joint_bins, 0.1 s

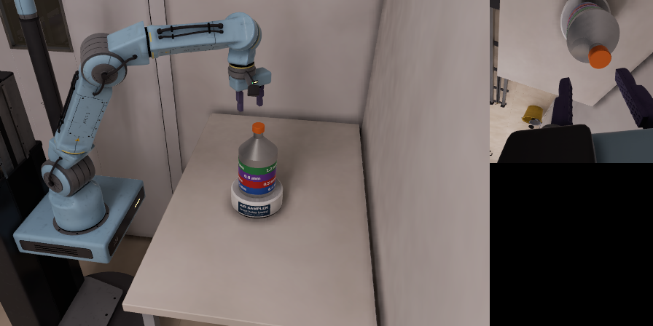R joints 16 24 43 72 -52 110 -142, 552 92 340, 0 -1 -100, 77 64 0, 48. Torso joints 424. Base. Camera 737 -932 890, -14 81 -58, 99 17 0

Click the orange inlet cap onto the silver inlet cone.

131 123 129 132 131 128 127 170 128 128 128 128
